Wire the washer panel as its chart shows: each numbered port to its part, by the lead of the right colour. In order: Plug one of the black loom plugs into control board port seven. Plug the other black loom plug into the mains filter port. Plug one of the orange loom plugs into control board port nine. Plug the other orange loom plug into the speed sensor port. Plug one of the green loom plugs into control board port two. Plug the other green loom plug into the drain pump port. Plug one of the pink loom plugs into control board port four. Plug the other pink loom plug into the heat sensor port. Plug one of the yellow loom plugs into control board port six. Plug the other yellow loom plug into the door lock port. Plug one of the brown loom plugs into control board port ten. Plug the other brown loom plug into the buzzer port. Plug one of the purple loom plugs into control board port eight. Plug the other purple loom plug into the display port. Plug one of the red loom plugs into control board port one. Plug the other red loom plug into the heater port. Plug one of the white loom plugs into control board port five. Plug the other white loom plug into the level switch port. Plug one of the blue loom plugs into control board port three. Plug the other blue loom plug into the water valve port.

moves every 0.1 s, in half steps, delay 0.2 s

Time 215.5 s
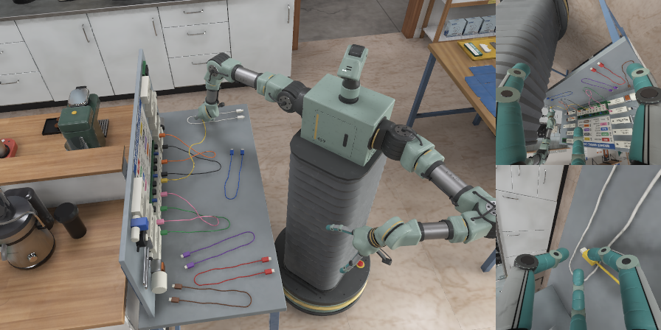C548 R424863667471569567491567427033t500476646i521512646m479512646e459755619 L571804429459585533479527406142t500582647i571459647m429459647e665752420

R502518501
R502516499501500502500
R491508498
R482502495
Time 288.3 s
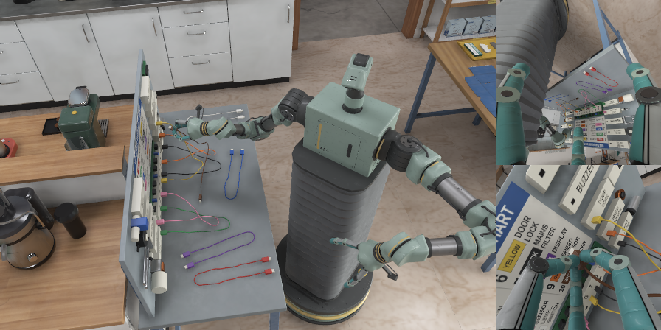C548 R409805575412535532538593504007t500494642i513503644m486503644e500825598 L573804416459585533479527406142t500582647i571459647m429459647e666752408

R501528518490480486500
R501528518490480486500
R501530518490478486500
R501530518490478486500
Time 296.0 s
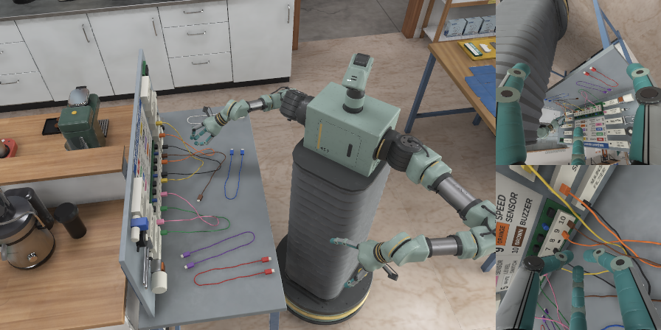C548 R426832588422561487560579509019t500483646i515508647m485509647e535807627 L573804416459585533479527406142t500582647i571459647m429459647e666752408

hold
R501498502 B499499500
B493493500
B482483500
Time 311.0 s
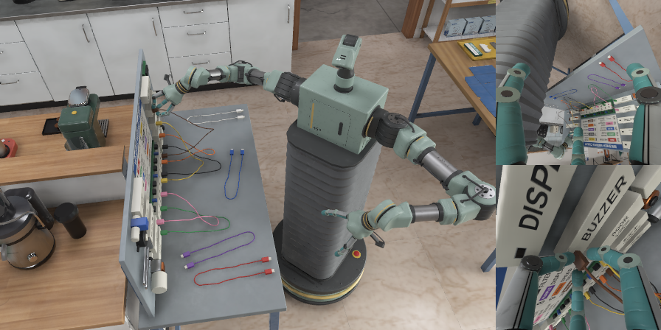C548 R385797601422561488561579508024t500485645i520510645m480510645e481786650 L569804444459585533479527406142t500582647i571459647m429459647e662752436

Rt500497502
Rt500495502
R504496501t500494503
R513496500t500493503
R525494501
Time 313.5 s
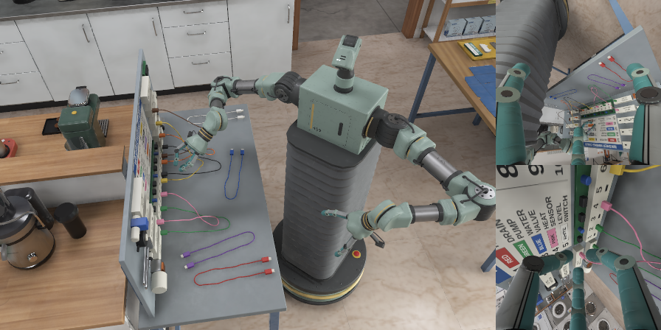C548 R419813523435557450575558469024t500483647i518511647m482510647e458793621 L569804444459585533479527406142t500582647i571459647m429459647e662752436

R529552389508492500500
R530554391513490502500
R526560394520490504500
R525564396525488507500
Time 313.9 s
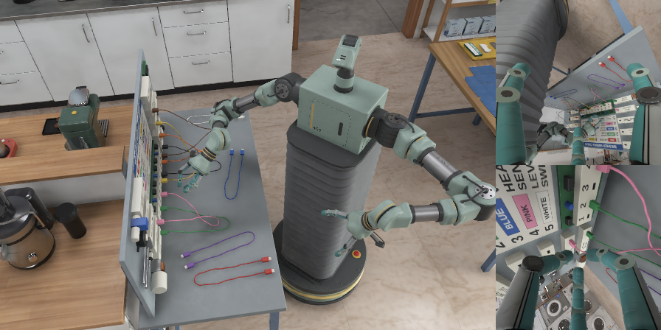C548 R424823502438560450577559475024t500483647i518511647m482510647e460809599 L569804444459585533479527406142t500582647i571459647m429459647e663752436

R522568401530486508500
R520572408534484509500
R516576416537484512500
R514576423539484513500
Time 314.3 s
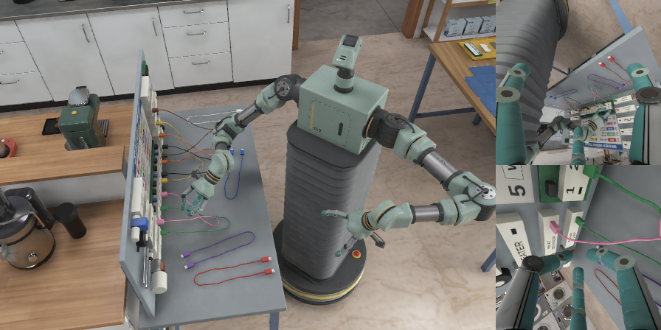C548 R428836484439566456575565493024t500483647i518511647m482510647e463816578 L569804444459585533479527406142t500582647i571459647m429459647e663752436

R510578430538484514500
R506582438538484514500
R503584449533488511500
R499578463524492510500
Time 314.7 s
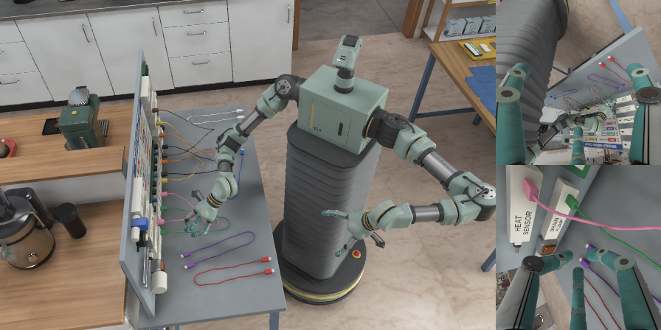C548 R430850471437570466569570517024t500483647i518511647m482510647e466817561 L569804444459585533479527406142t500582647i571459647m429459647e663752436

R496556478514494506500
R496530493
hold
hold
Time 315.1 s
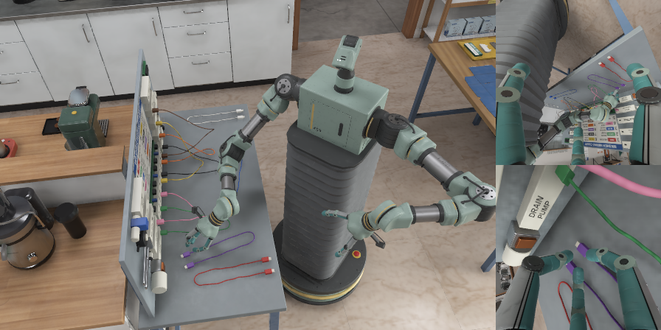C548 R430862465435571472565571528024t500483647i518511647m482510647e470817552 L569804444459585533479527406142t500582647i571459647m429459647e663752436

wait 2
R501498502
hold
R499498502
hold
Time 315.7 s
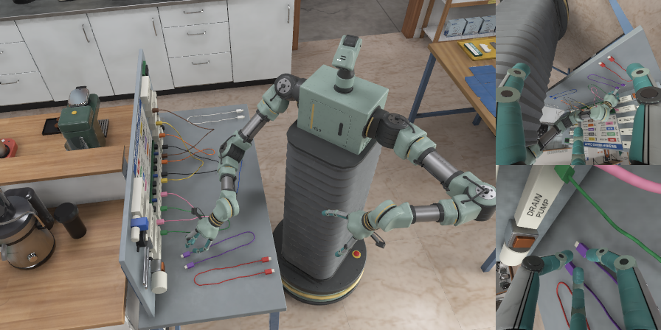C548 R430862465435571472565571528024t500483647i518511647m482510647e470817552 L569804444459585533479527406142t500582647i571459647m429459647e663752436

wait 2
R487504498t500494500i502501500m498501500
R475512493t500493500i503501500m497502500
R469522488
R474526491
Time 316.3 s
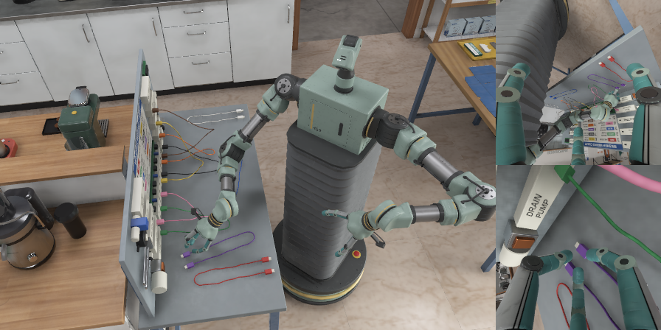C548 R428863464435571472565571528029t500478647i520511647m481511647e469816551 L569804444459585533479527406142t500582647i571459647m429459647e663752436

R484528494
R494528500
R501524502
R501518504
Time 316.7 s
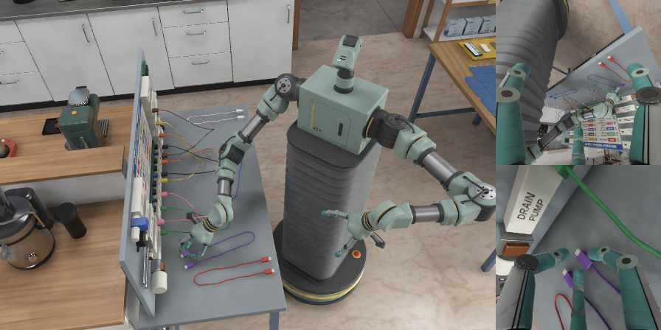C548 R424869462435571472565571528033t500476647i521512647m479512647e470815549 L569804444459585533479527406142t500582647i571459647m429459647e663752436

hold
hold
hold
Ri500502501
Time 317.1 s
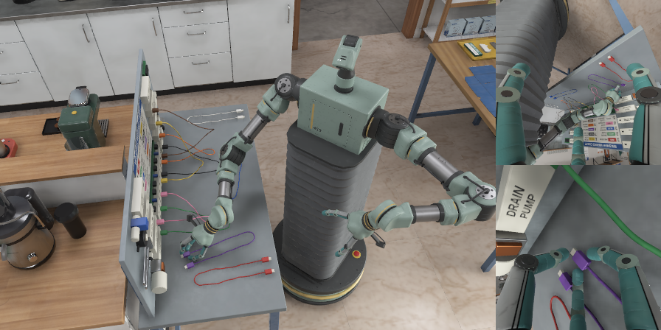C548 R424871462435571472565571528032t500476647i521510646m479510646e470816548 L569804444459585533479527406142t500582647i571459647m429459647e663751436

Ri500503501m500503501
Rt500504500i496501501m503500501
R499504504t500512500i489496500m510496500
Rt500512500m510496500
Rt500503499i496499499m504499499
Rt500507495i487494492m513494492
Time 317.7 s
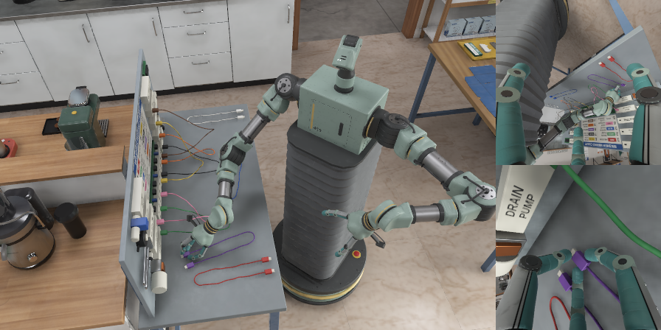C548 R424871462435571472565571528017t500485647i515507647m484507647e470816548 L569804444459585533479527406142t500582647i571459647m429459647e663752436

Rt500515489i476489483m524489483
Rt500522486i469485476m531485476
R501496502t500516490i469487477m531487477
Rt500511493i469488476m531488476
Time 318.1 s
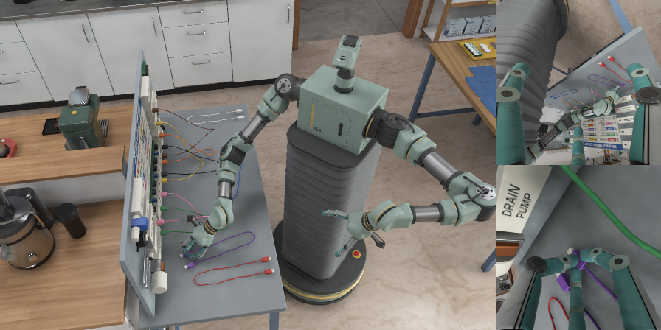C548 R424872463435571472565571528006t500495640i514503644m486503644e471816548 L569804444459585533479527406142t500582647i571459647m429459647e663752436

R501498502t500509494m532488476
R501502502i468488475
hold
hold
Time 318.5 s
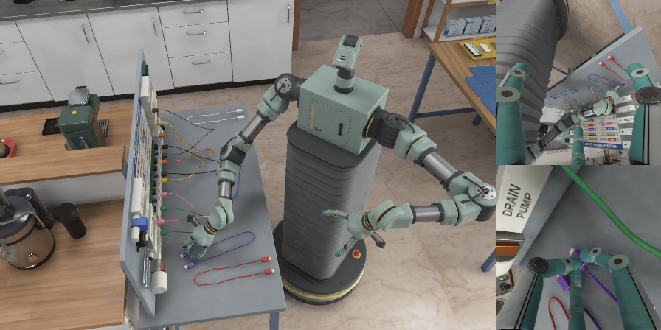C548 R424872462435571472565571528005t500496639i514502644m486503644e471816548 L569804444459585533479527406142t500582647i571459647m429459647e663752436

hold
R514472511499500498500
R529442519
R546412536498502501500t500508495i467489475m533489476
R558404554498506501500
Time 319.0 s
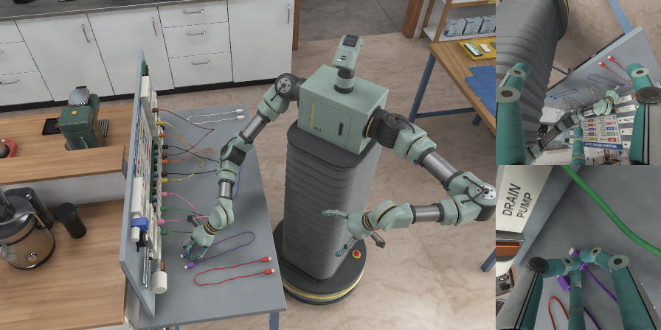C548 R425870463435571472565571528005t500496639i514502644m486503644e470816550 L569804444459585533479527406142t500582647i571459647m429459647e663752436

R564408575498510501500
R563416585496512501500
R557428598496514501500t500508496i467490475m533490475
R549436606494514500500
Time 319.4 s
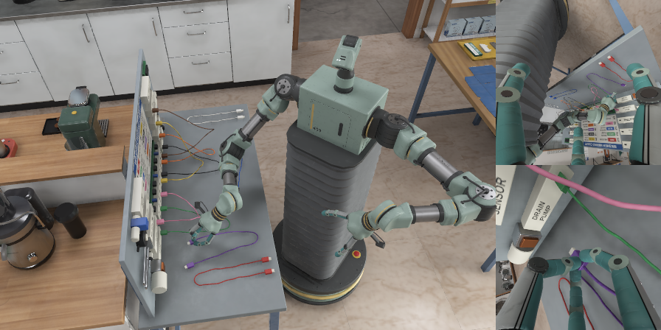C548 R436854473434570473566571525005t500496639i513502644m486503644e471821560 L569804444459585533479527406142t500582647i571459647m429459647e663752436

R537444616493516498500e537542566
R522450623493516496500i466490474e535536575
R503460629493516496500t500507496m534490475
R487466629491516497500
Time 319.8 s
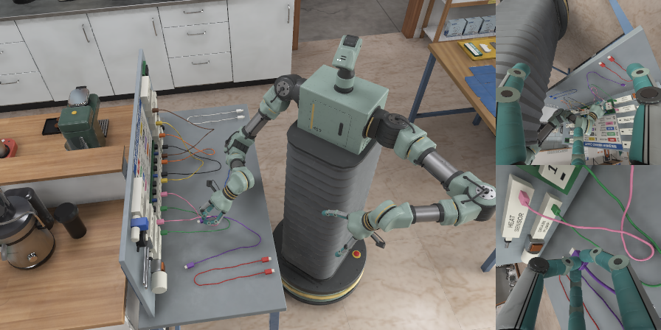C548 R444843491433570475568572516005t500496640i513503644m486503644e476828573 L569804444459585534479527406142t500582647i571459647m429459647e663752436

R466478629491516497500m534490474
R450484626493514498500
R433492618493514498500t500506497
R425498610496512499500i465490473
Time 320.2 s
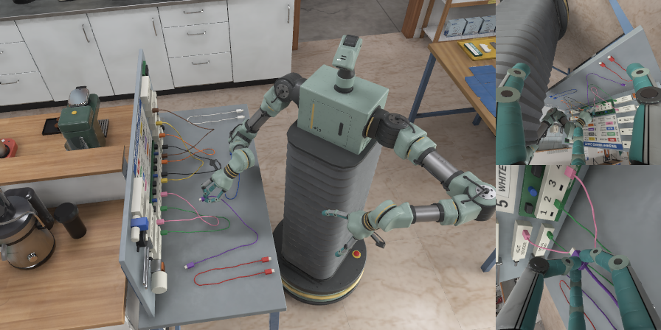C548 R441838514432570477571570506005t500496640i513503644m486503644e476826593 L569804444459585533479527406142t500582647i571459647m429459647e663752436

R416504603496512501500
R410508596499510504500
R406512591502506506500m535490473e476414593
R403516588504504507500t500505497e480416579
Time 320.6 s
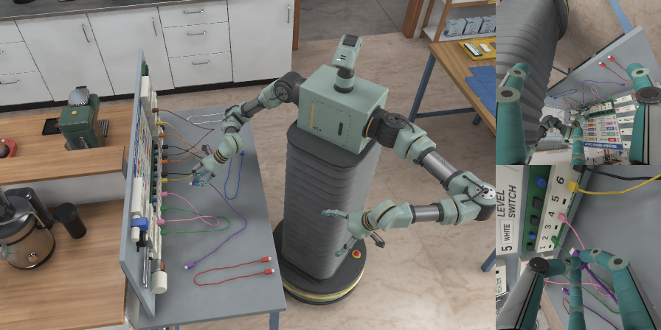C548 R427838534431570480571570498005t500496640i513503644m486503644e469812616 L569804444459585533479527406142t500582647i571459647m429459647e663752436

R400522584506500507500i465490472e484422565
R402526584509500508500
R406534583512498511500
R418542581514498512500t500504498m535490472
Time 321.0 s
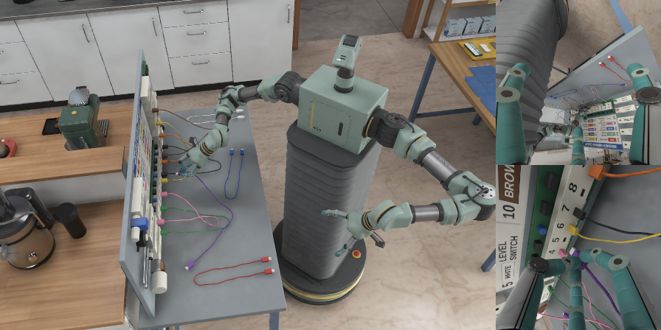C548 R409841549428567484568573499005t500496640i513503644m486503644e466797629 L569804444459585533479527406142t500582647i571459647m429459647e663752436

R452550569514498512500i464490472m536490472
R487550554511498509500
R509534531i464490471
hold
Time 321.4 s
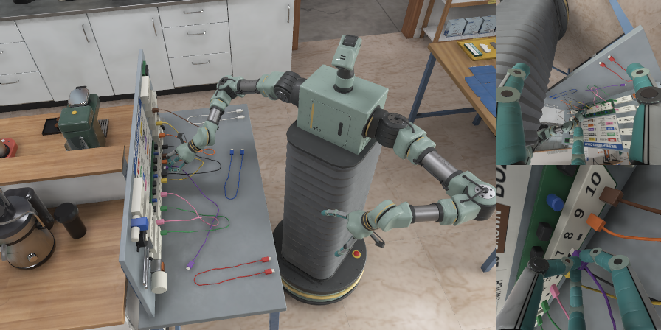C548 R396849562423563488563577506005t500496640i513503644m486503644e467793633 L569804444459585533479527406142t500582647i571459647m429459647e663752436

Rt500503499
Rm536491472
hold
R501498502
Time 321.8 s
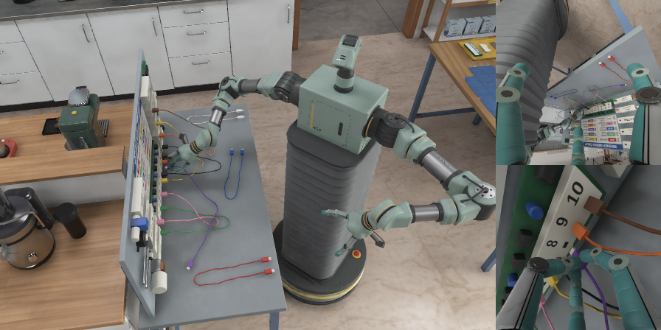C548 R397853565422562489562578507006t500496640i513503644m486503644e468794634 L569804444459585533479527406142t500582647i571459647m429459647e662752436

R494496500
R484492496501498502500i464491471
R480492496t500503499
R482494497
